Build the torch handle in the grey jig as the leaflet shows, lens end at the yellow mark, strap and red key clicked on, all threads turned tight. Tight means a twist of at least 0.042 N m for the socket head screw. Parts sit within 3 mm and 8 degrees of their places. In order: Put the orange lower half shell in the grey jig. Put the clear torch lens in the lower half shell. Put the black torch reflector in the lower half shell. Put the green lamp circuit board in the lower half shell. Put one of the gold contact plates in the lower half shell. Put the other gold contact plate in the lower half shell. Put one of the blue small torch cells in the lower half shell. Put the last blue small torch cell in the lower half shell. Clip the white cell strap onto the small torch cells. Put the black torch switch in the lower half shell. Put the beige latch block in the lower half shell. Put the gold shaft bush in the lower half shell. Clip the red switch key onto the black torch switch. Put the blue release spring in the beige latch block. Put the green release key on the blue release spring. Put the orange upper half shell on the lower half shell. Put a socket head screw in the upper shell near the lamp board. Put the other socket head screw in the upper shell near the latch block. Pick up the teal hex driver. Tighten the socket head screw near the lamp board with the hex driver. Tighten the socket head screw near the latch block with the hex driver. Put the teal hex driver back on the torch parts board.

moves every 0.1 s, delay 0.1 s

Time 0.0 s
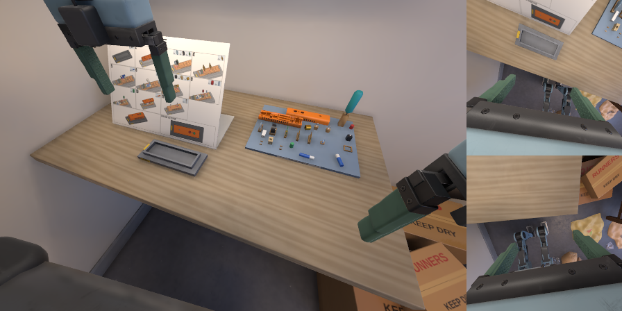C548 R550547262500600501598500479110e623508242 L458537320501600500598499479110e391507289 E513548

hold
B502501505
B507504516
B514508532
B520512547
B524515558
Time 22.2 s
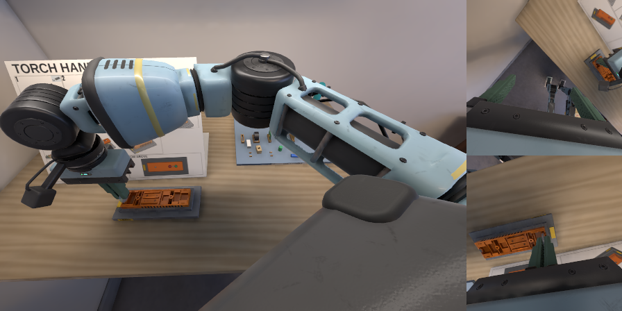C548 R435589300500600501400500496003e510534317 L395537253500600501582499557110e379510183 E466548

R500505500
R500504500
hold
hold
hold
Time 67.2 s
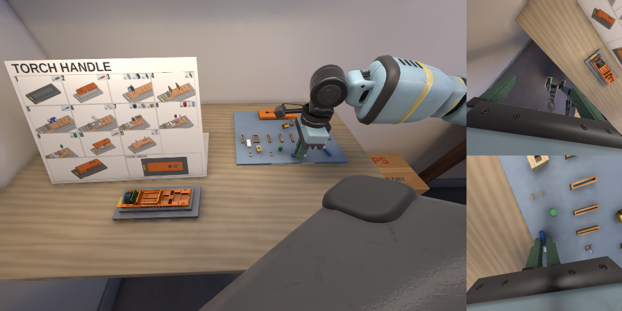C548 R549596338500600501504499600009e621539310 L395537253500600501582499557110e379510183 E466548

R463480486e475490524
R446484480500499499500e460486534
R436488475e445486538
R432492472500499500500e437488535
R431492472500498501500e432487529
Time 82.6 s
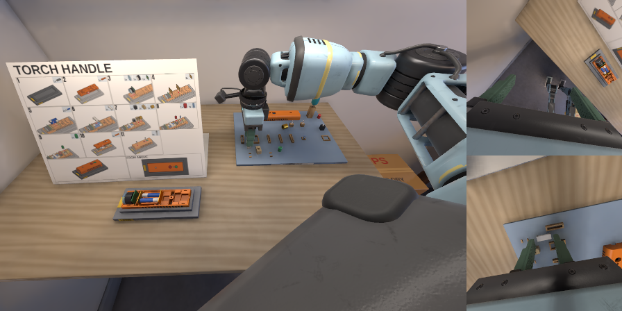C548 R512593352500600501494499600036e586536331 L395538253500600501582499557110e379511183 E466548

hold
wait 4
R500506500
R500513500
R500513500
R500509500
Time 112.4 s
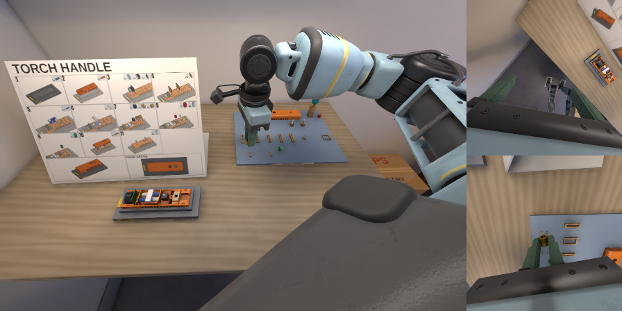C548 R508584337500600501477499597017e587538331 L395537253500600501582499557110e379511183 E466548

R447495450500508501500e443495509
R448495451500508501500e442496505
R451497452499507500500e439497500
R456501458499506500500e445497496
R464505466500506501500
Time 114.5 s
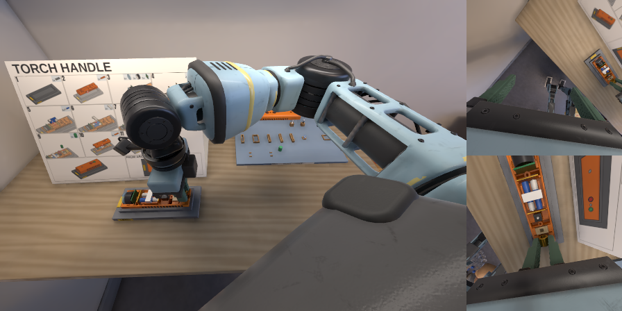C548 R470590301500600501497499600017e540540332 L395537253500600501582499557110e379511183 E466548

R500503500
hold
R500501500
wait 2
R500500500500500500510
R500500500500500500506
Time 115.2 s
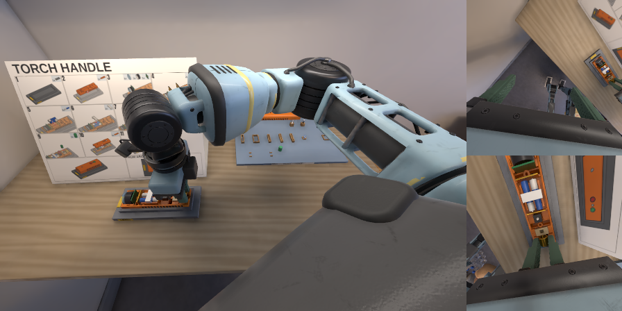C548 R470591301500600501497499600017e540541332 L395537253500600501582499557110e379511183 E466548

hold
hold
hold
hold
R500491500
R500480500
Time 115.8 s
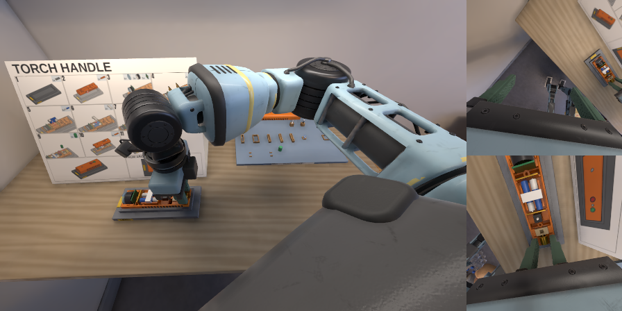C548 R470591301500600501497499600023e540541332 L395537253500600501582499557110e379511183 E466548

R499468500
R501461501e502478500
R508462506500500501500e509479501
R519470514500500501500e523486504
R535479525500500502500e544494507
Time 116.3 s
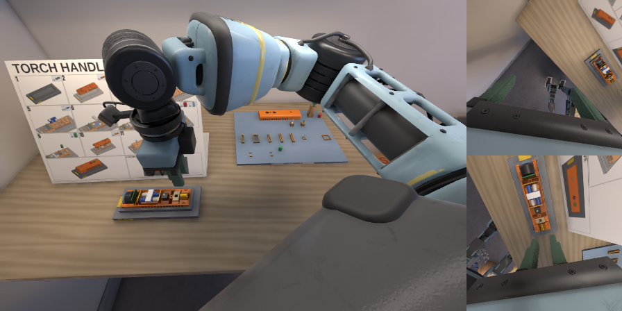C548 R473572303499600501497499600023e542531332 L395537253500600501582499557110e379510183 E466548

R548487535500500504500e562499506
R555494540499500504500e572507502
R557498541499500504500e573509495
R557501541500500504500e570510488
R557501541500500504500e566509482
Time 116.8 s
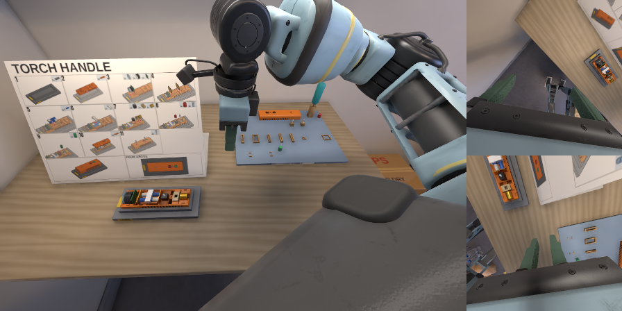C548 R500567323492600500497500600023e574532333 L395537253500600501582499557110e379511183 E466548

R557501541500500503500e562505477
R557500542500500504500
R557500542500500504500
R558501542500500504500
R557501541500500503500
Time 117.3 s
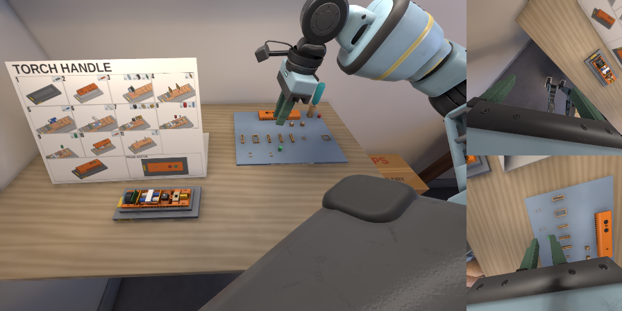C548 R532568346483599499497500600023e607536321 L395537253500600501582499557110e379511183 E466548

R556500541501500503500
R557500542501500504500
R557500542500500504500
R556500542500500504500
R556501542501500504500
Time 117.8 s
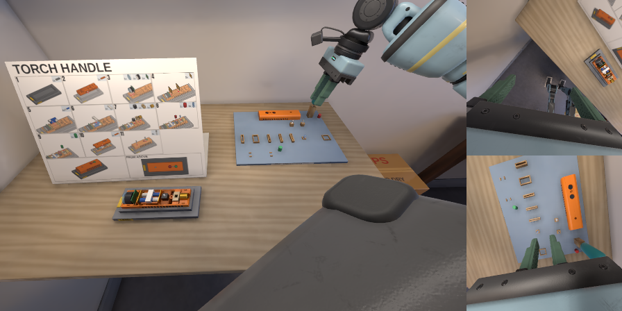C548 R564568369476597499497500600023e620537310 L395537253500600501582499557110e379511183 E466548

R552504539501500503500
R546508536500500502500
R533515529500500502500
R521521522e490500510
R507523512501500500500
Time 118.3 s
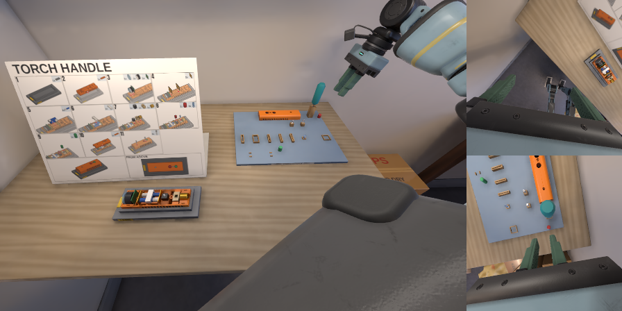C548 R589573387469595498497501600023e617538313 L395537253500600501582499557110e379511183 E466548

R496522505501500500500
R492522501
R492521500500500500500
R493521499
R493519500
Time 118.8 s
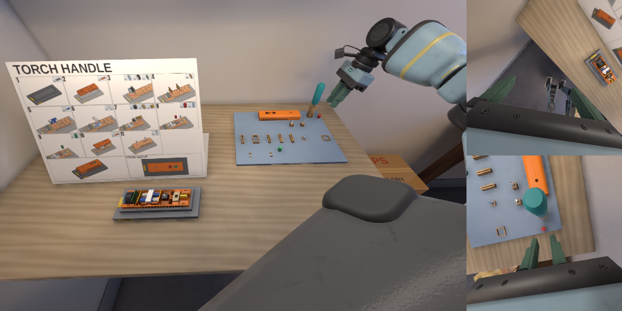C548 R587585389469595499496500600023e616540314 L395537253500600501582499557110e379511183 E466548

R494515500
R496511500
R498505500
hold
hold
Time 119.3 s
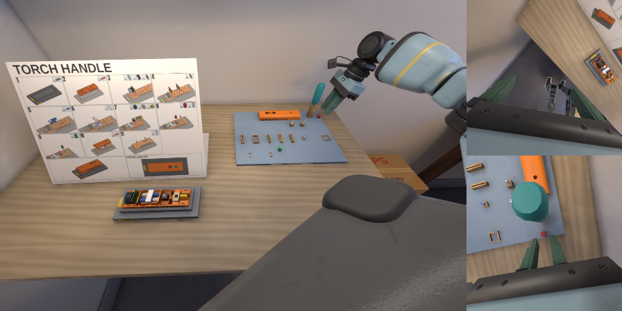C548 R585591390469595499496500600023e616542314 L395537253500600501582499557110e379511183 E466548

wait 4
R498508500
R496515500
R495514500
R496510500
R498505500
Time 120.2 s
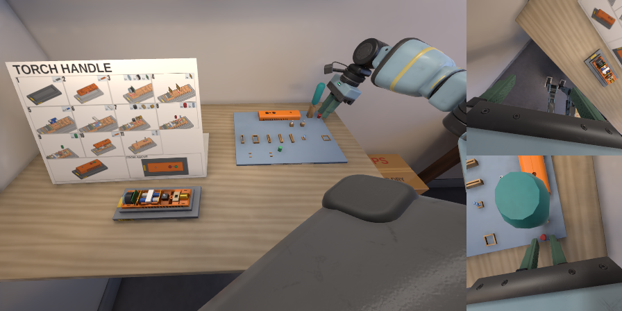C548 R584596389469595499496500600023e615543314 L395537253500600501582499557110e379511183 E466548

hold
hold
R500500500500500500477
hold
hold
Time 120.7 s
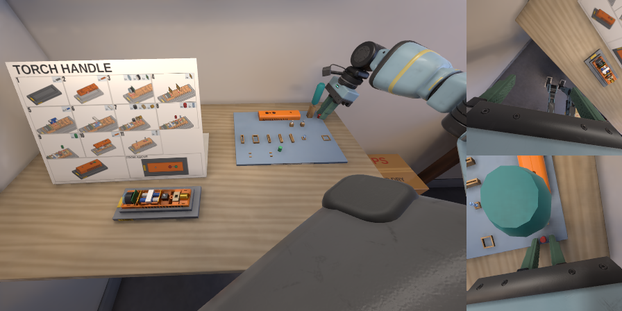C548 R583597390469595499496500600013e615543315 L395537253500600501582499557110e379511183 E466548

hold
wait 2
R500490500
R500478500
R500466500
R500458500
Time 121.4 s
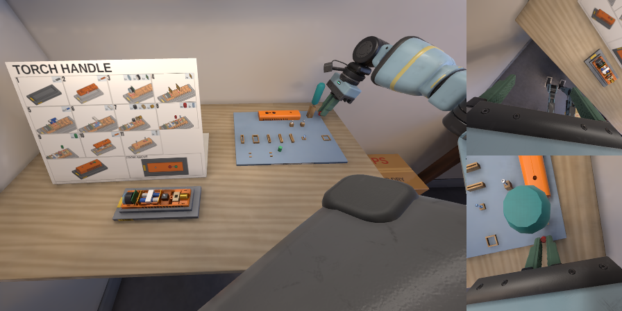C548 R583593390469595499497500600011e615542315 L395537253500600501582499557110e379511183 E466548

R500455500
R500455501e494488506
R500455501
R497457499
R487464491
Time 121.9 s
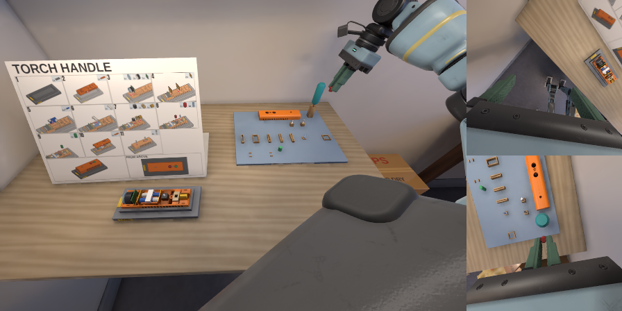C548 R583568389469595499497500600011e613536317 L395537253500600501582499557110e379511183 E466548

R474470482
R460480471
R448490462
R441496458
R439499456e501499499 Le500501500
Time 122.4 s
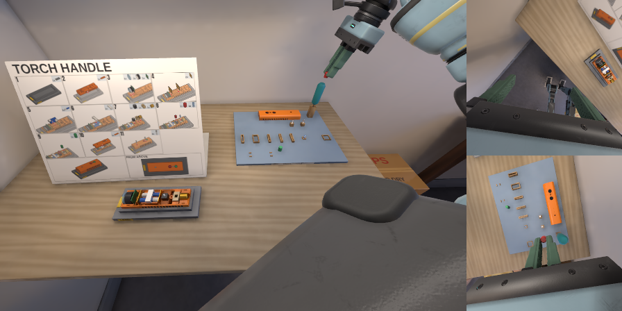C548 R566554377470595500497499600011e614535316 L395537253500600501582499557110e379511183 E466548

R438501456e496497503
R437500455e489497509
R437500455
R438501456
R438501456
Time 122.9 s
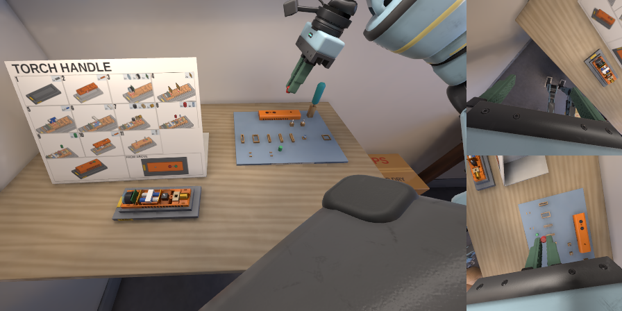C548 R533553353470595500497499600011e610534319 L395537253500600501582499557110e379511183 E466548

R437501456e462493522
R438501456e456490521
R438500456e449490520
R438500456e443490518
R438501456e438490513
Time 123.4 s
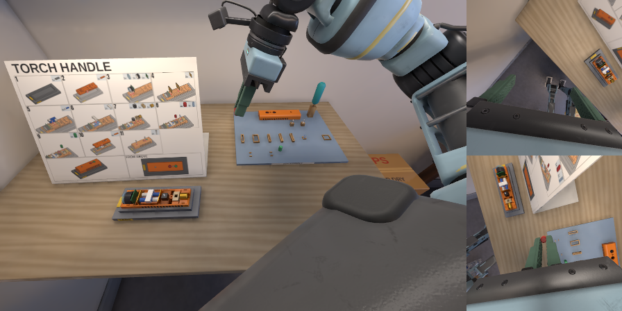C548 R499553329470595500497499600011e587529330 L395537253500600501582499557110e379510183 E466548

R440502457e436488507
R441503458
R449509463
R459516471
R474522482
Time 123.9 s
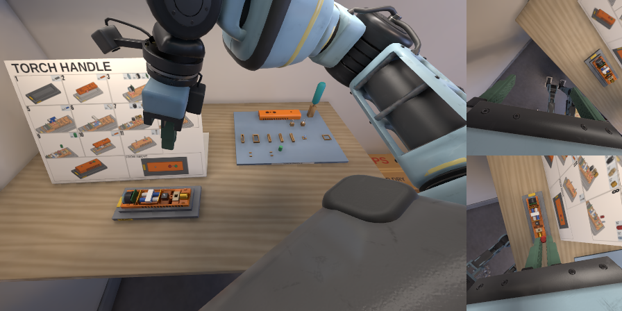C548 R467555306470595500497499600011e553524333 L395537253500600501582499557110e379510183 E466548

R488524492
R496525497
R500524500e501509501
R500522501
R500522500
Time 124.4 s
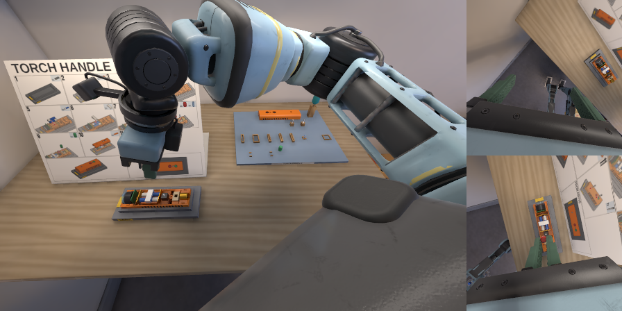C548 R459568301469595500497499600011e545530333 L395537253500600501582499557110e379510183 E466548

R500523500
R500523500
R500522500
R501522500
R501518500
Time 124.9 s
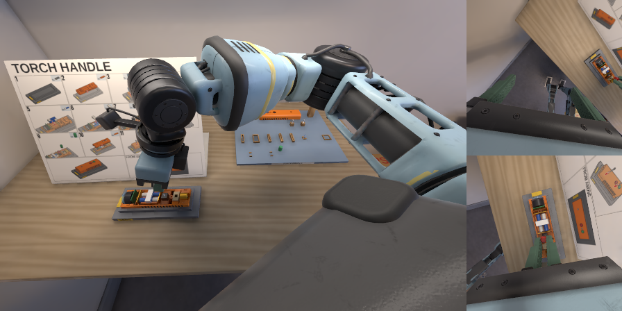C548 R459581301469595500497499600011e546537333 L395537253500600501582499557110e379510183 E466548

R500512500
R500506500
hold
hold
R500500500
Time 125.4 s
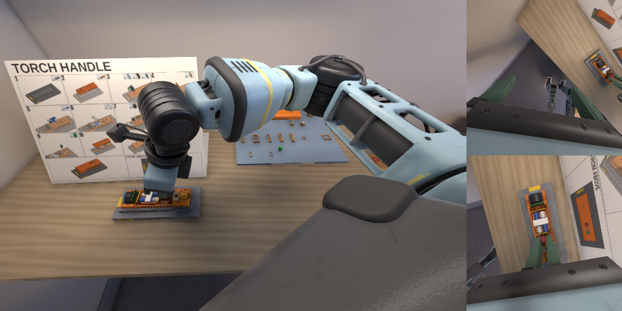C548 R459586301469595500497499600011e546540333 L395537253500600501582499557110e379511183 E466548

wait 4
R500501500
R500503500
R500504500
R500503500
R500502500
hold
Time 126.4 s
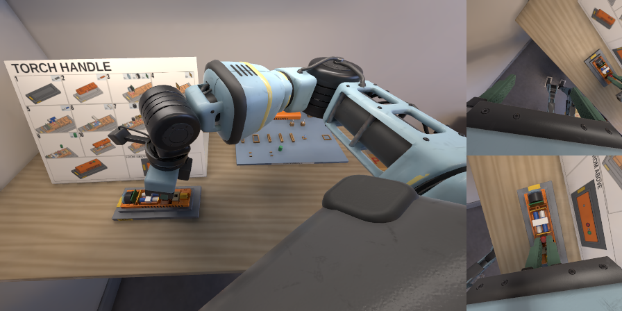C548 R459588301469595500497499600011e546541333 L395537253500600501582499557110e379510183 E466548

hold
hold
R500503500
R500505500
R500506500
R499507500
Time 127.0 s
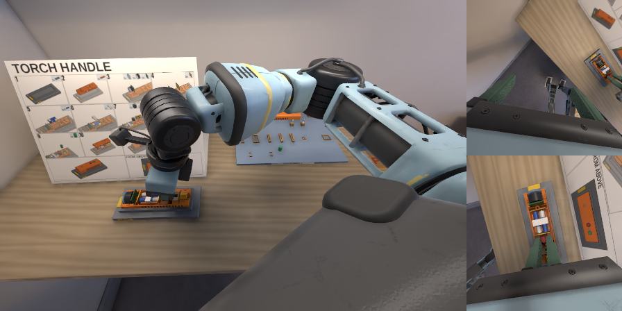C548 R459588301468595500497499600011e546542333 L395537253500600501582499557110e379511183 E466548

hold
hold
R500503500e500497500
R501500500
hold
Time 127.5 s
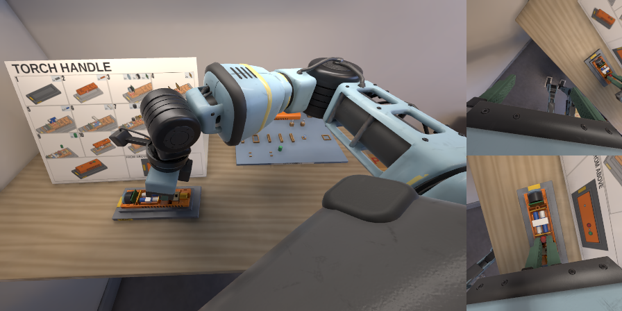C548 R459589301469595500497499600011e546541333 L395537253500600501582499557110e379511183 E466548

hold
hold
R500500500500500500510
R500500500500500500507
hold
hold
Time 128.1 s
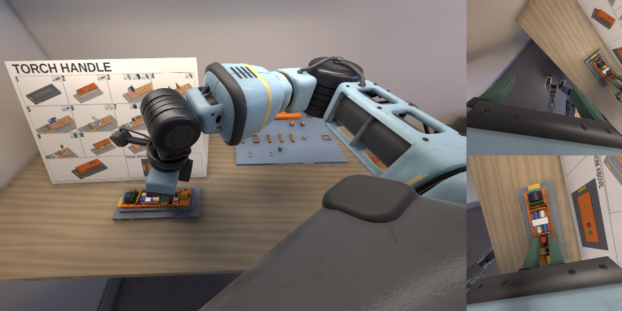C548 R459589301469595500497499600018e546541333 L395537253500600501582499557110e379511183 E466548

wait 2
R503491501
R506480501
R510470500
R515465501500500499500
R525466509500500498500
